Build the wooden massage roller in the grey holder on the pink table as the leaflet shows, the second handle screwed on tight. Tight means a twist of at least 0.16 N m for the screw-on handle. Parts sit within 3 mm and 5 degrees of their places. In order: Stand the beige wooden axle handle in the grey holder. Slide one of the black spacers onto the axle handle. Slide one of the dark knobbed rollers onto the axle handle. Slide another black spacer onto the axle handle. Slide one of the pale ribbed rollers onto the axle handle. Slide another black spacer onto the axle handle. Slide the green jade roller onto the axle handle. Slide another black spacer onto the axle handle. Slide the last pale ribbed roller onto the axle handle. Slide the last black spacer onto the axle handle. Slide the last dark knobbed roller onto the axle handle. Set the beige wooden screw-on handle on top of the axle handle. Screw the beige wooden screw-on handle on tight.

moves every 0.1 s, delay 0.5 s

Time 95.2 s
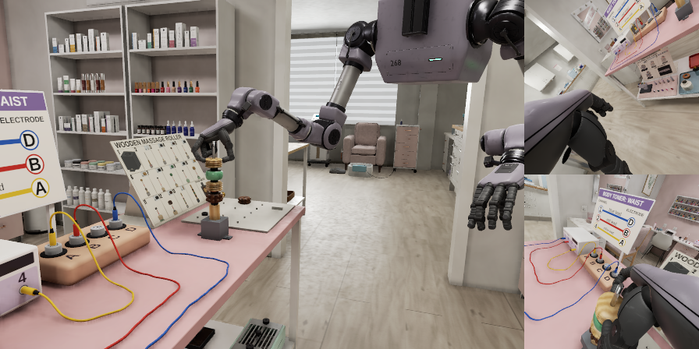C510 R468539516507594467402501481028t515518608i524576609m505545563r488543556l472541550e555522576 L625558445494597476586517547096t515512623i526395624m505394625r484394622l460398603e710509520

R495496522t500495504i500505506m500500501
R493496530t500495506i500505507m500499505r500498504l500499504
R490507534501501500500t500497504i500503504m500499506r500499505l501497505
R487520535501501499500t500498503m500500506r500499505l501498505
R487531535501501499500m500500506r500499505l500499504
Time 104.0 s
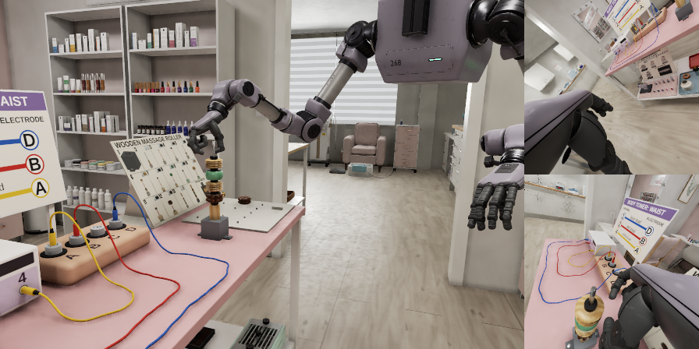C510 R461534526518594472410504456022t515519609i523570610m505543568r489540560l473539554e540515591 L624558445494597476586517547096t515512623i526395624m505394625r484394622l460398603e710509520

R514522544503525500500t500492503i500509507
R515523545502526500500i500506503
R515523544502525500500t500498500
R515523543502525500500t500501500
R516523544501525501500
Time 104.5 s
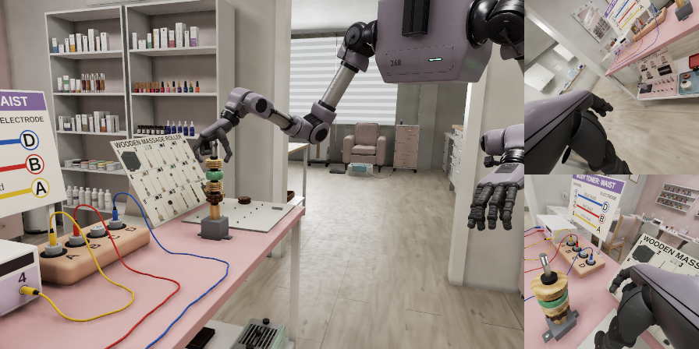C510 R466544550504595470400506507049t515501624i524588624m505544574r489540566l473538559e552519607 L625558445494597476586517547096t515512623i526395624m505394625r484394622l460398603e710509520

R516523543501524501500
R517524544501526501500
R517523542501526502500
R517524542501526503500
R516524540501526503500
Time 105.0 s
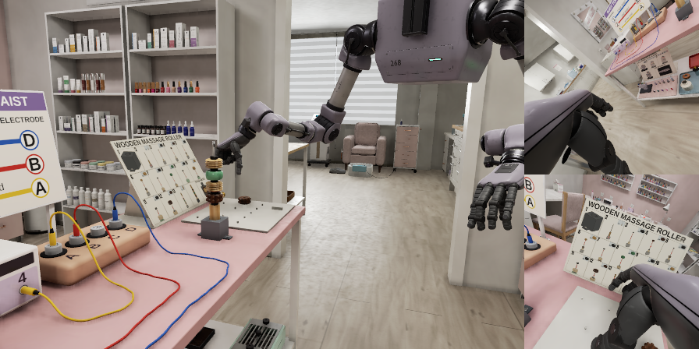C510 R473555572491596473412505548054t515499624i525593626m505544574r489540566l473538559e565519622 L625558445494597476586517547096t515512623i526395624m505394625r484394622l460398603e710509520

R515524536501526504500
R512523528500524504500
R508523518499517503500
R503519507500508502500
R501512502500504500500
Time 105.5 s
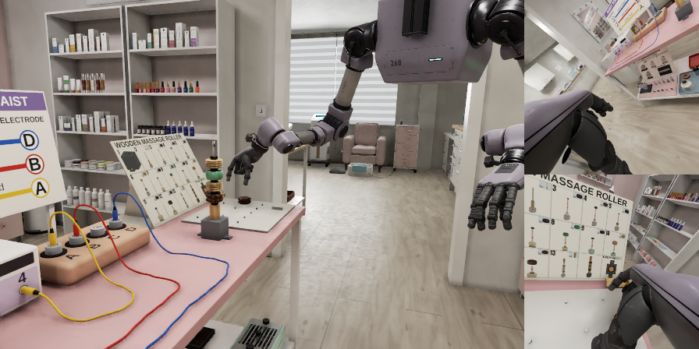C510 R482568596475595482445501584054t515500624i525593626m505544574r489540566l473538559e575517630 L625558445494597476586517547096t515512623i526395624m505394625r484394622l460398603e710509520

R500503500500501500500
hold
hold
R502508499t500503500i500498500
R502517499t500507496i499495498
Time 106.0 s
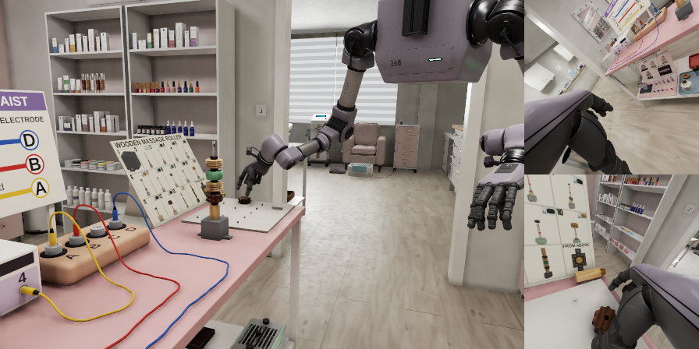C510 R485578605467594490469500595054t515500624i525593626m505544574r489540566l473538559e578519627 L625558445494597476586517547096t515512623i526395624m505394625r484394622l460398603e710509520

R502519499t500507495i500495497
R500516500t500506493i500494494
R500513501t500505493i500495493
R500510500t500504493i500495493
Rt500504493i500496493
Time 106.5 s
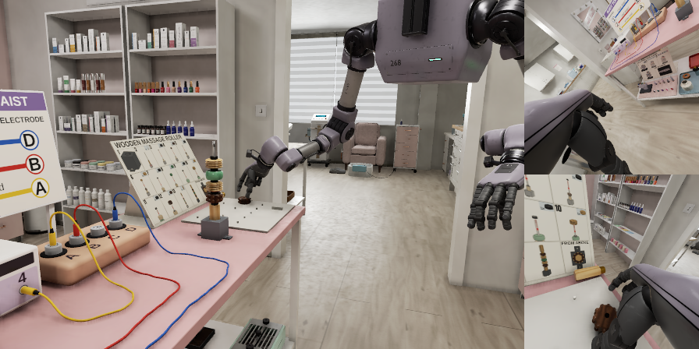C510 R486583604467594490469500595046t515505622i524589624m505544574r489540566l473538559e579520625 L625558445494597476586517547096t515512623i526395624m505394625r484394622l460398603e710509520

R500501500t500504494i500496493
Rt500505497i500495495
Rt500505499i500495498
Rt500501500i500499500
Rt501503500i500497500m500500499r500500499
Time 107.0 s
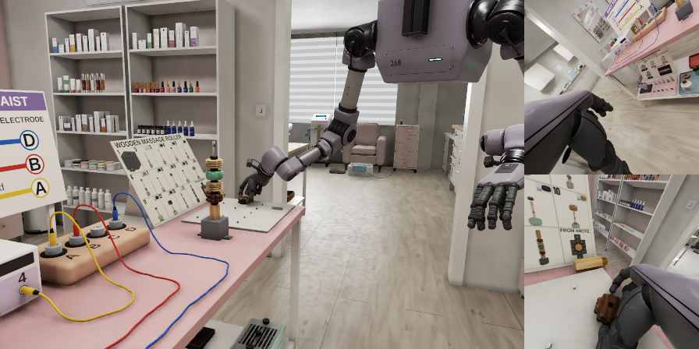C510 R486588604467594490469500595034t515513612i524581614m505544574r489540566l473538559e579522622 L625558445494597476586517547096t515512623i526395624m505394625r484394622l460398603e710509520

Rt501506499i500494499m500500497r500500497l500500497
R500499500t501508499i500492498
R500494500m500500497r500500497
R500487499t501508498i500492497m500500497r500500497l500500498
R499477495501496499500m500500497l500500498
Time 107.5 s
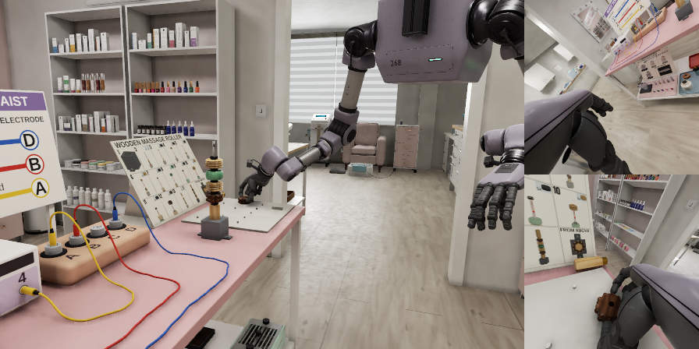C510 R486588605467594490469500595029t515516609i524577610m505544574r489540566l473538559e579522622 L625558445494597476586517547096t515512623i526395624m505394625r484394622l460398603e710509520

R497470490501492499500m500500497r500500497l500500498
R494466480501487499500
R492464470501483499500m500500497r500501497l500501498
R491464464500482499500
R490466462499483499500m500500497r500501498l500501498
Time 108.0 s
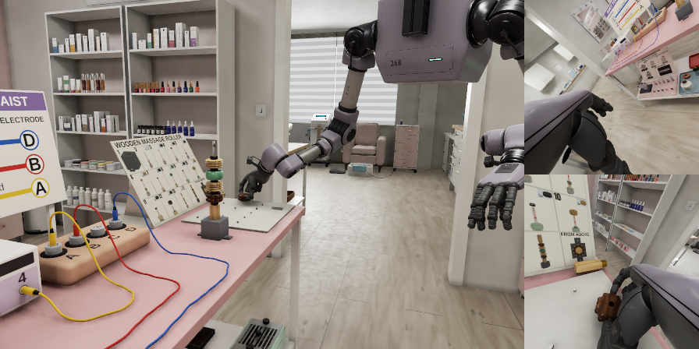C510 R486582604468594489467499594028t515517608i524576610m505544568r489540561l473538555e579521624 L625558445494597476586517547096t515512623i526395624m505394625r484394622l460398603e710509520

R491467462499483499500
R491468461499483500500
R491468461499484500500m500501499r500502499l500501499
R491468460499484500500
R491468460498484500500
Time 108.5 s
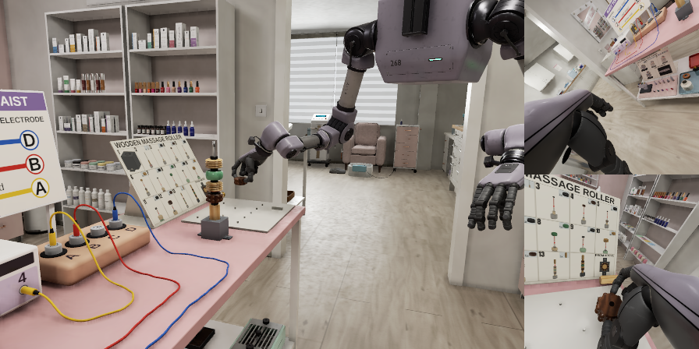C510 R481561585475595480438500579028t515517608i524576610m505544564r488541557l473539552e577521623 L625558445494597476586517547096t515512623i526395624m505394625r484394622l460398603e710509520

R491469460498484500500
R492469461498483501500
R492468460498483501500
R492469460499483501500
R491468459499482501500
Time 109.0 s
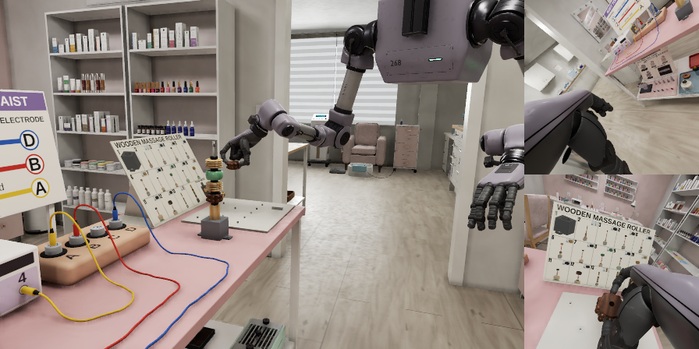C510 R477545565482594472419501558028t515517608i524576610m505545562r488543555l472540551e570524610 L625558445494597476586517547096t515512623i526395624m505394625r484394622l460398603e710509520

R492470459499483501500
R492470458499482501500
R492474457499480501500
R492478458500479500500
R493486463501479500500
